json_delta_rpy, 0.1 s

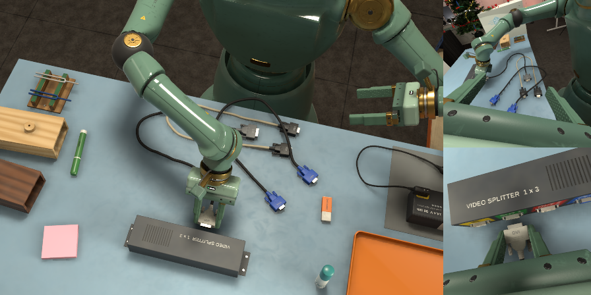R 702 10 25, 48 2 -87, 5 -100 0, 39. L 438 264 231, 10 -92 -37, -90 8 -43, 110. Camera 1158 147 1218, -47 -12 -87, -29 96 3

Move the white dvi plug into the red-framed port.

{"right": {"position": {"x": -2.2, "y": -9.0, "z": 0.2}, "grip": 0.26}, "left": {"position": {"x": 0.8, "y": 0.2, "z": -0.1}}}
